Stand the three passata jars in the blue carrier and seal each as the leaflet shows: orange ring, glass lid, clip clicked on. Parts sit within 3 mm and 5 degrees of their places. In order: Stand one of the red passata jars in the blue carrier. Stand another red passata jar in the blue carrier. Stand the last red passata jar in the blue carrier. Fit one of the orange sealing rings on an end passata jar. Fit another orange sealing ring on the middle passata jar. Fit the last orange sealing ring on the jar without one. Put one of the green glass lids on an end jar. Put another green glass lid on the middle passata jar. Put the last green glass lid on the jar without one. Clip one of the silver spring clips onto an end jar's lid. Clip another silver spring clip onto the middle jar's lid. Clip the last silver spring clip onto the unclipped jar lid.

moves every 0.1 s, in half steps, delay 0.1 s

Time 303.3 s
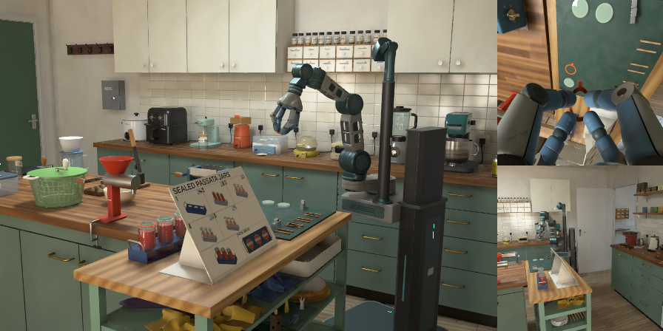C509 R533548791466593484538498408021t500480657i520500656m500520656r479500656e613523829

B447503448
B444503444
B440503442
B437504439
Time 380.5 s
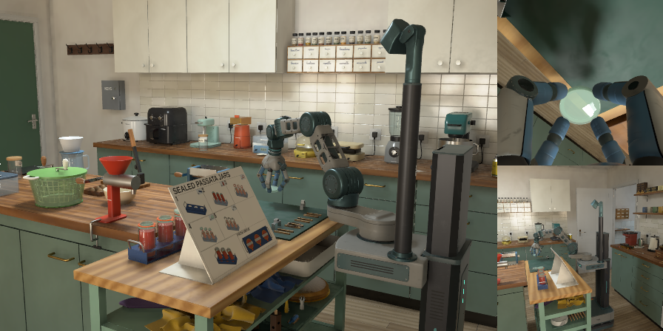C509 R527614823495597525408486536051t500464657i535500657m500534657r465500657e563538747

R544412515543510511500
R543408517539510510500
R547402520533512509500
R547396520525514507500
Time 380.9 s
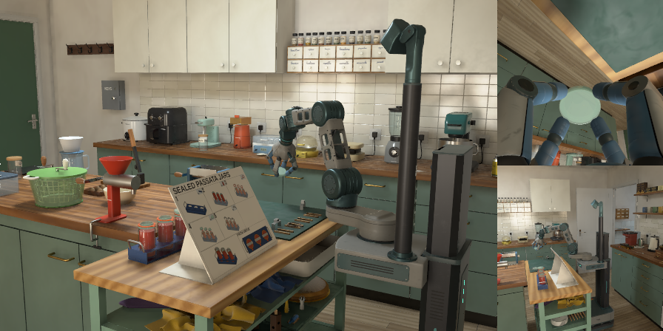C509 R536595827490584554413467535051t500464657i535500657m500534657r465500657e572527730

R548390523519514508500
R549390527512514509500
R555390528509514508500
R559392531504514509500
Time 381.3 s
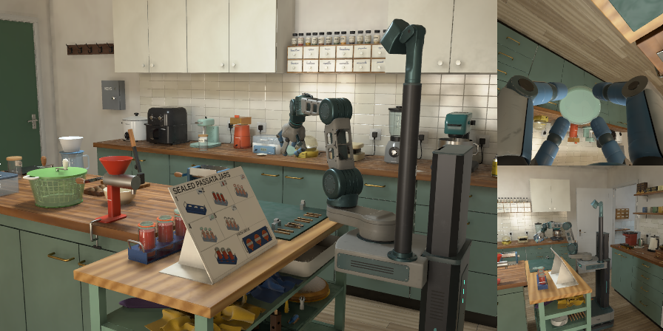C509 R547571833491576565419457540051t500464657i535500657m500534657r465500657e578524723

R567402533499514514500
R574416538498512518500
R575442541498508520500
R568468535498506520500
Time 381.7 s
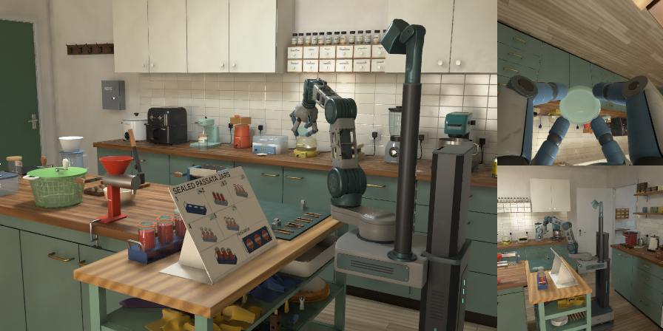C509 R562551840489575566428449547051t500464657i535500657m500534657r465500657e584524729

R552486525497504514500
R534498515498500510500
R515502507
hold
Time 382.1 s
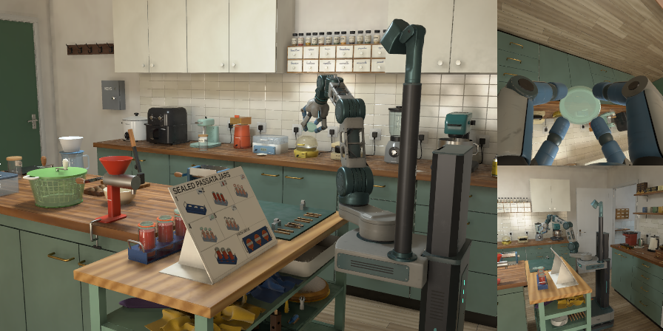C509 R572548844484575565434443550051t500464657i535500657m500534657r465500657e594525735

hold
hold
hold
B498500504
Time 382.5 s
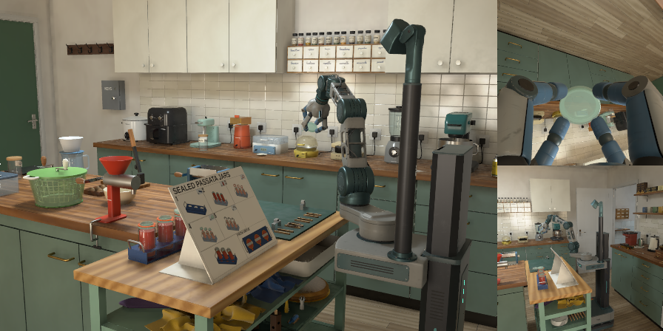C509 R572548844484574565434443549051t500464657i535500657m500534657r465500657e595525736

B494500513
B489500523
R498498498 B485500532
B481499540
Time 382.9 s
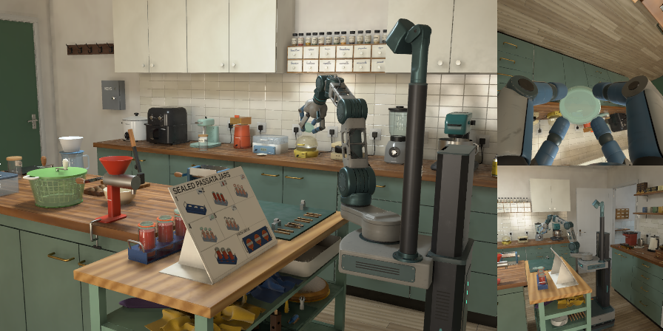C509 R567548840481574564432443546051t500464657i535500657m500534657r465500657e595525733

R498500500 B476499548
B473499553
R502498498 B470498559
B467498567
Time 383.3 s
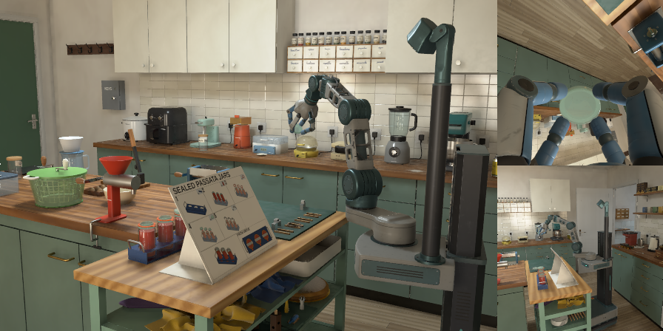C509 R551548824471574560426443535051t500464657i535500657m500534657r465500657e596525724

R498500498 B464498570
B463497573
R500500500 B462497577
B461497578
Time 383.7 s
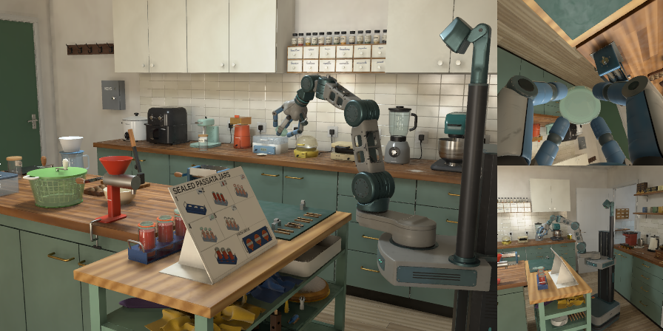C509 R533548796458574552420443517051t500464657i535500657m500534657r465500657e599525709

Ri493499498r508499498 B460497578
B460497578
Ri493499498r508499498 B461497577
Ri493499498r508499498 B463497574
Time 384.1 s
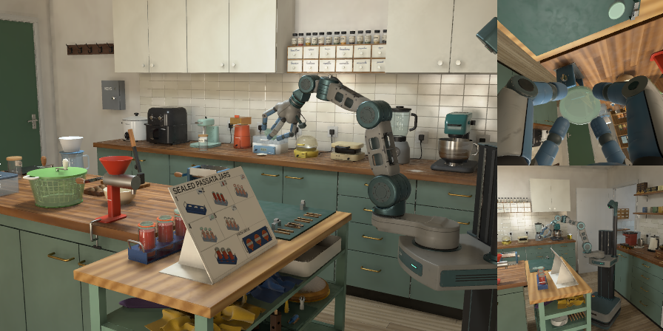C509 R522548763447574540418443497051t500464657i535500657m500534657r465500658e606525694

Ri493499498r509499498 B464497570
Ri493499498r509499497 B466498565
Ri493499498r509499497 B469498560
R500500502i493499498r508499497 B473498555
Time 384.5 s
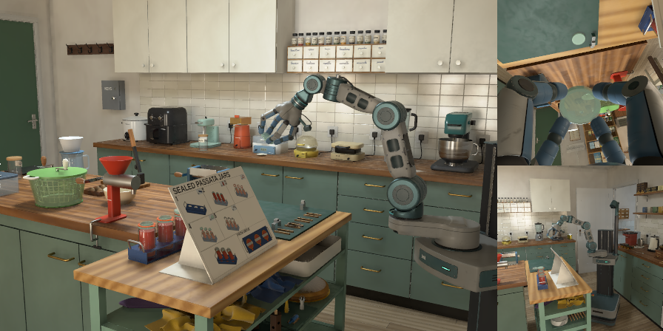C509 R519548735440574529420443482051t500464657i535500657m500534657r465500658e617525683

Ri493499498r508499497 B476498549
R500500502i493499498r508499497 B480499540
Ri493499498r508499498 B484499531
Ri493499498r508499498 B488499523
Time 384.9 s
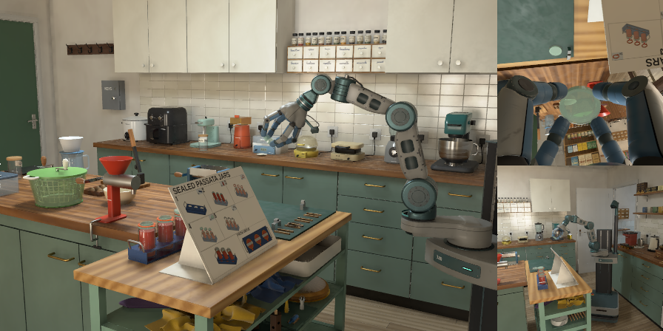C509 R520548712436574519424443469051t500464657i535500657m500534657r466500657e625525676

R500500500i493499498r508499498 B492499516
R502500502i493499498r509499497 B497499508
Ri493499498r509499497 B505499509
Ri493499498r509499497 B515499521
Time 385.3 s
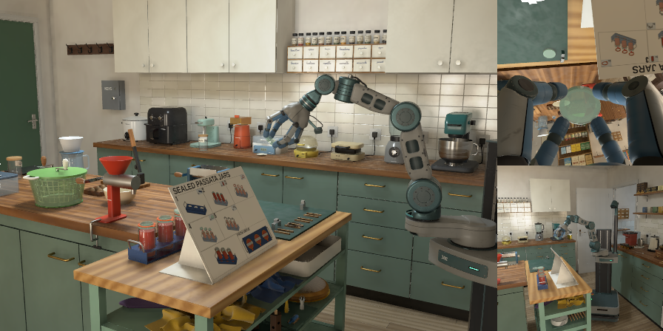C509 R521548707435574517426443466051t500464657i535500657m500534657r465500658e628525675

R495502493i493499498r508499497 B525500539
Ri493499498r508499497 B535501556
R497500493i493499498m499493498r508499497 B542502566
Ri493499498m499493498r508499498 B547503572
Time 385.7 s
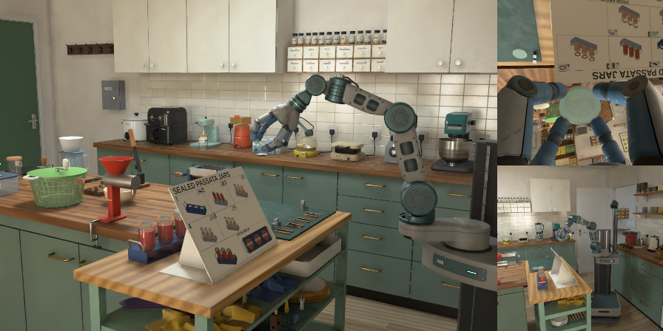C509 R508548679434574509430443458051t500464657i535500657m500534657r465500657e619525663

R500500498i493499498m499493498r508499498 B551504575
Ri493498498m499493498r508498498 B551504575
Ri493498498m499493498r509498498 B548504570
Rt500505499i493498498m499493498r509498497 B544503563
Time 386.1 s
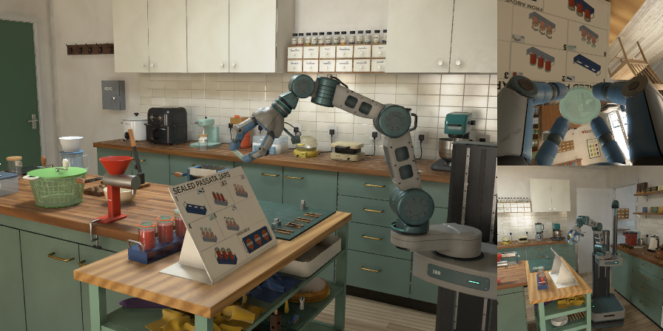C509 R492549624434575494441443443051t500464657i535500657m500534657r465500658e605525633

Ri493498498m499493498r509498497 B537503551
Ri493498498m499493498r509498497 B528502539
R503496505i493498498r508498498 B517501523
R500496508i493498498r508498498 B507501508
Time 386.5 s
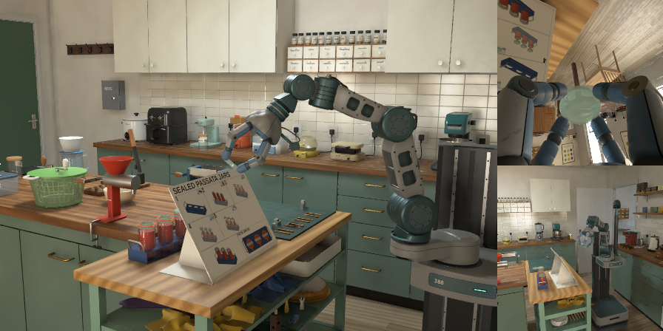C509 R489549586435575485450443435051t500465657i535500657m500534657r466500658e599525609

R500498510i493498498r508498498
Ri493498498r509498497
R500500498i493498498m499493498r509498497
Ri493498498m499493498r509498497
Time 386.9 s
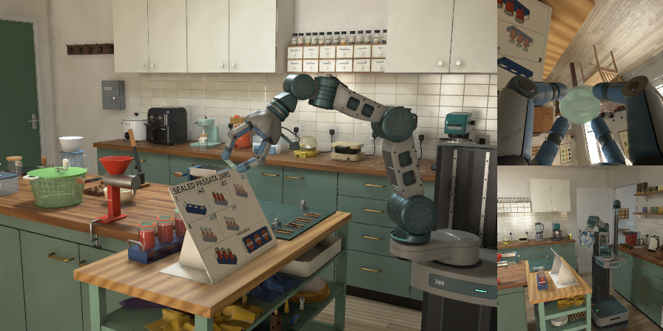C509 R489548585435574485450443435051t500465657i535500657m500534657r465500658e598525607

Ri493498498m499493498r509498497
Ri493498498m499493498r509498497
Ri493498498m499493498r509498497
Ri493498498m499493498r509498497
Ri493498498m499493498r508498497
Ri493498498m499493498r508498497 B500500500
Ri493498498m499493498r508498497 B501500498
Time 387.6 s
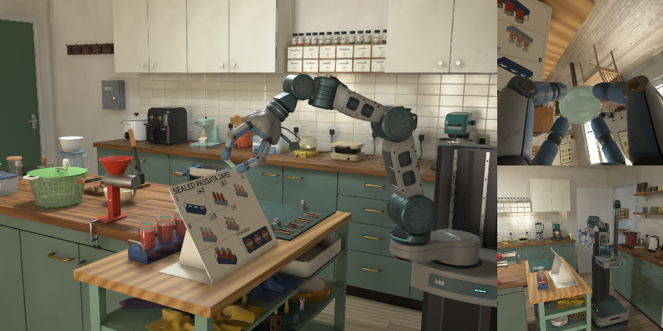C509 R489548586435574485450443435051t500465657i535500657m500535657r466500658e598525607

Ri493498498m499493498r509498498 B502500493
Ri493498498m499493498r509498498 B505500486
Ri493498498m499493498r509498498 B508500478
Ri493498498m499493498r509498497 B510500471
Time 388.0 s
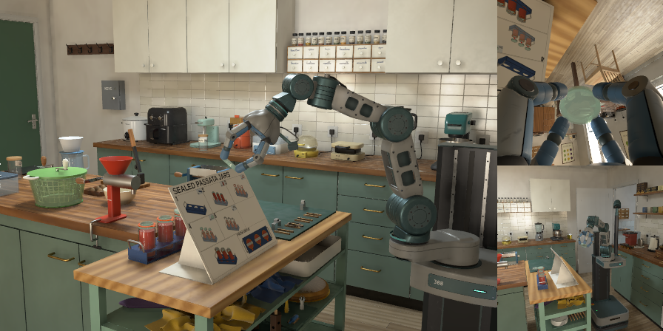C509 R488548587435574485449443436051t500465657i535500657m500535657r466500658e597525607

R500500502i493498498m499493498r509498497 B512500464
Ri493498498m499493498r509498497 B514499458
Ri493498498m499493498r508498497 B516499452
Ri493498498m499493498r508498497 B518499448
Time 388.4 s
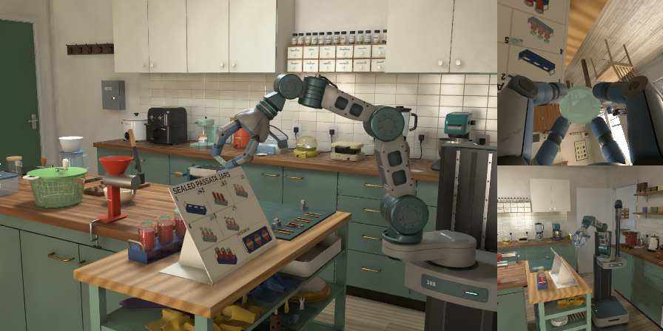C509 R480548602434574493442443442051t500465657i535500657m500535657r466500658e591525610

R500500502i493498498m499493498r509498497 B520499443
Ri493498498m499493498r509498497 B522499437
Ri493498498m499493498r509498497 B524498432
Ri493498498m499493498r509498497 B525498427
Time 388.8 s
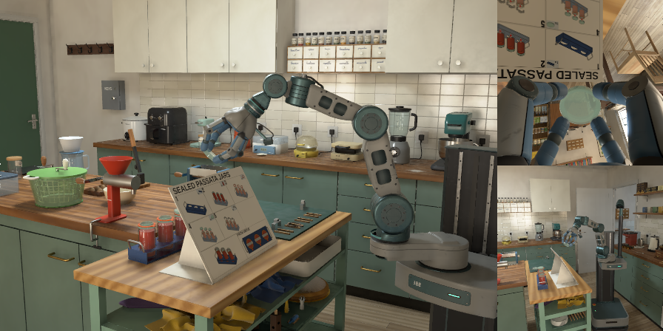C509 R472548627433574504433443452051t500465657i535500657m500535657r466500658e583525616

Ri493498498m499493498r509498497 B526498425
R500500502i493498498m499493498r509498497 B527498423
Ri493498498m499493498r509498497 B528497420
Ri493498498m499493498r509498497 B528497417
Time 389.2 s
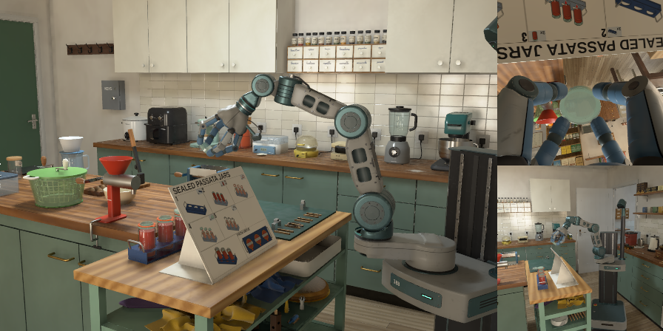C509 R468548661436574519424443469051t500465657i535500657m500535657r466500658e573525625

Ri493498498m499493498r509498497 B529497418
Ri493498498m499493498r509498497 B529497419
Ri493498498m499493498r509498497 B529497419
Ri493498498m499493498r508498497 B529497419
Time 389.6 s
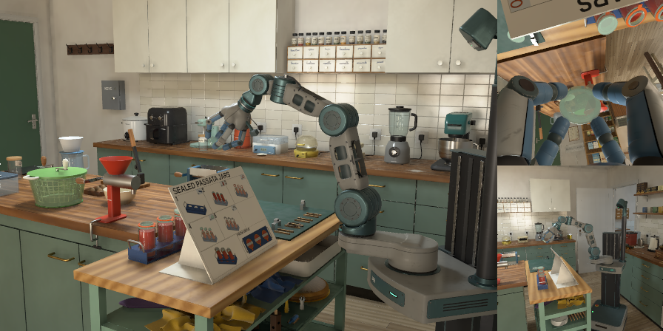C509 R472548700443574535419443489051t500465657i535500657m500535657r466500658e565525639

Ri493498498m499493498r509498497 B529497421
Ri493498498m499493498r509498497 B528497423
Ri493498498m499493498r509498497 B527497425
Ri493498498m499493498r509498497 B526497428
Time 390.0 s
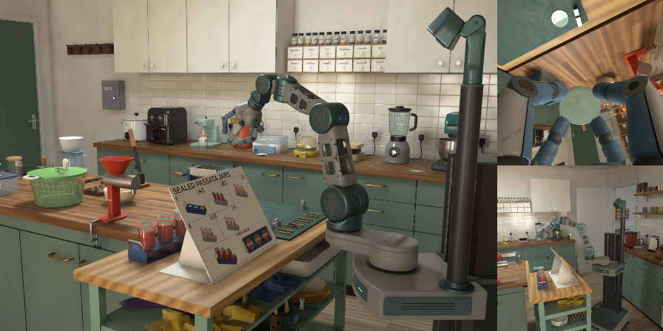C509 R487548736454574548419443510051t500465657i535500657m500535657r466500657e561525653

Ri493498498m499493498r509498497 B525498431
Ri493498498m499493498r509498497 B524498435
Ri493498498m499493498r509498497 B523498438
Ri493498498m499493498r509498497 B521498442
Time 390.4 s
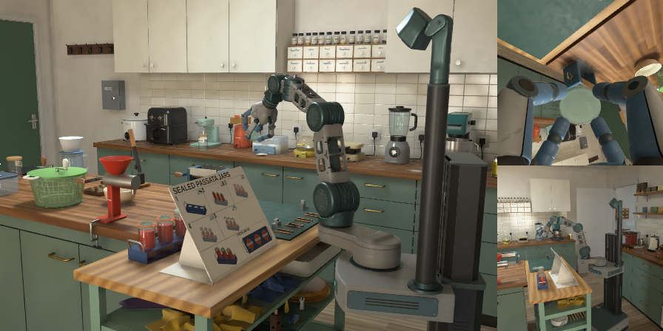C509 R506548764465574557423443527051t500465657i535500657m500535657r466500657e560525667

Ri493498498m499493498r509498497 B518498448
R500498498i493498498m499493498r509498497 B516498453
Ri493498498m499493498r509498497 B515498458
R498500500i493498498m499493498r509498497 B513499464
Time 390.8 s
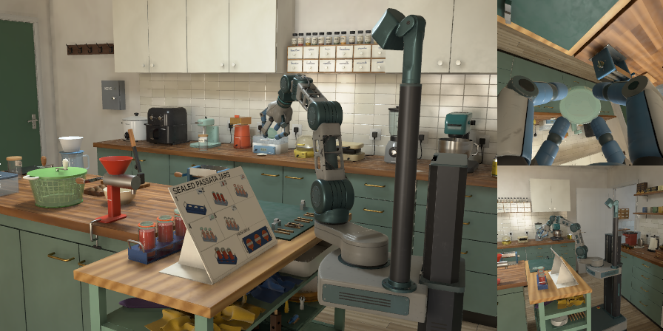C509 R524548781475574562428443540051t500465657i535500657m500535657r466500657e561525677

R498500500i493498498m499493498r509498497 B510499470
R498498498i493498498m499493498r509498497 B508499476
Ri493498498m499493498r509498497 B506499481
R496500499i493498498m499493498r508498497 B503499489
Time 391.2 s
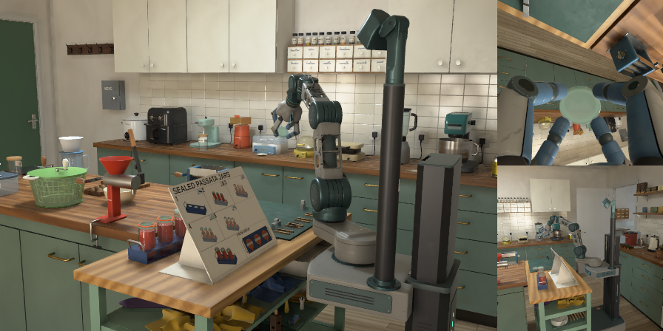C509 R536548790481574564433443547051t500465657i535500657m500535657r466500657e563525682

R498500498i493498498m499493498r508498497
Ri493498498m499493498r508498497
Ri493498498m499493498r509498497
Ri493498498m499493498r509498498
